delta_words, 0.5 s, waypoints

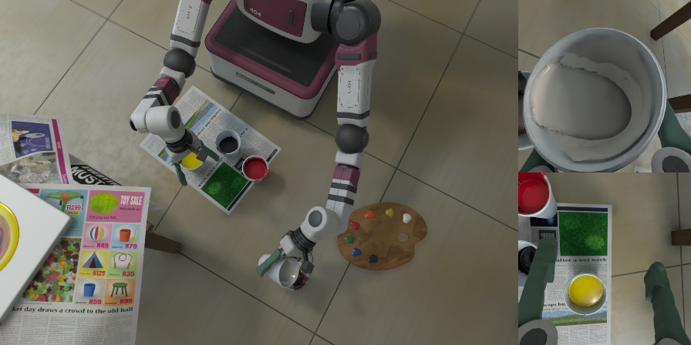R -180 1047 290, 26 91 -33, -78 0 -63, 100. L 30 1092 4, -60 52 -61, -70 -71 10, 71. Camera 1245, -1 97 26, 100 1 0

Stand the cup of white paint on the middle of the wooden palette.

R right 0 tipaway 0 L left 1 down 9 away 33 tipnear 11 cw 20 tipright 18 close 1
